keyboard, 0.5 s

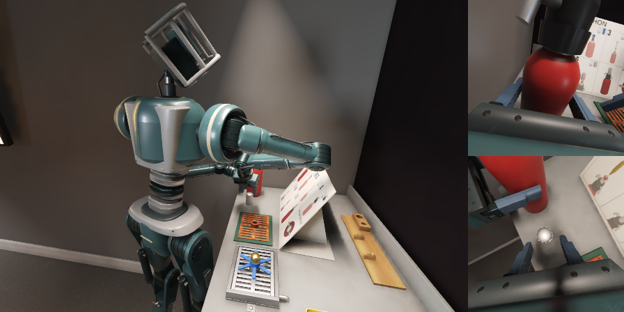R 90 491 944, 19 88 43, 91 0 -40, 54. L 137 474 1073, 97 18 -18, -18 0 -98, 83. Base. Camera 573, 1 31 95, 100 -4 0

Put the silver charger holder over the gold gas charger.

R> d6 f35 w18 L> x10
